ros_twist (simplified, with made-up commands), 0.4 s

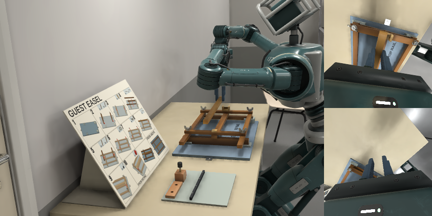R 362 -162 976, 0 -1 -100, -65 -76 0, 24. L 334 77 911, 1 0 -100, -100 0 -1, 17. Base. Camera 63 1736 1323, 30 -92 -26, -95 -30 -6

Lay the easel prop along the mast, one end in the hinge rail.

right_twist: {linear: {x: 0.000, y: 0.000, z: 0.000}, angular: {x: 0.00, y: 0.00, z: 0.00}}
right_gripper: {position: 0.024}
left_twist: {linear: {x: -0.037, y: 0.026, z: -0.032}, angular: {x: 0.00, y: 0.00, z: 0.00}}
left_gripper: {position: 0.000}
cmd_vel: {linear: {x: 0.000, y: 0.000}, angular: {z: 0.000}}
